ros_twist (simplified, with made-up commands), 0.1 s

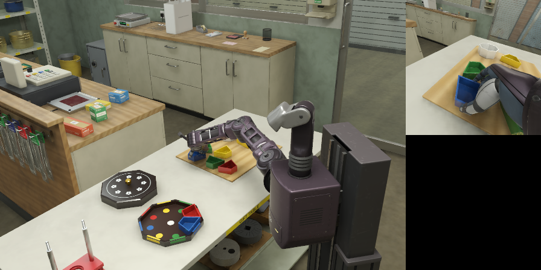R 261 -767 41, 29 -39 -87, -77 -64 3, 36, tips 12 6 105, 13 73 106, 5 36 60, -9 34 53, -18 33 49. Base. Camera 450 930 1013, -12 -88 -46, -99 16 -5

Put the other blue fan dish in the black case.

twist: {linear: {x: -0.004, y: 0.002, z: 0.017}, angular: {x: 0.00, y: 0.00, z: 0.00}}
gripper: {position: 0.021}
thumb: {thumb_x: 0.001, thumb_y: 0.018, thumb_z: -0.005}
index: {index_x: 0.006, index_y: -0.018, index_z: -0.005}
middle: {middle_x: 0.000, middle_y: 0.001, middle_z: -0.017}
ring: {ring_x: 0.000, ring_y: 0.000, ring_z: 0.000}
little: {little_x: 0.002, little_y: 0.005, little_z: -0.012}
cmd_vel: {linear: {x: 0.000, y: 0.000}, angular: {z: 0.00}}
